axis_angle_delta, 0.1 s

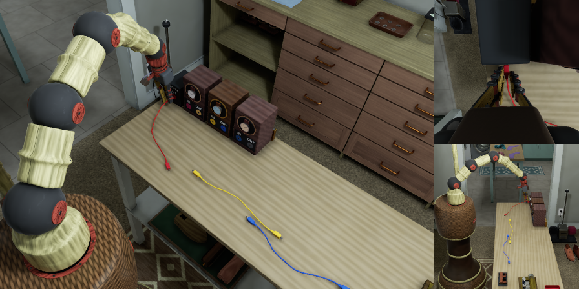R 601 494 58, 17 5 -98, 28 -96 0, 13. Base. Camera 88 -568 1127, 39 52 -76, 83 -55 4

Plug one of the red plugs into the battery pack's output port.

position: 1.4 0.5 0.4; rotation: 0.32 -0.94 0.05 1.8; gripper: 0.0
base: 0.0 0.0 0.0
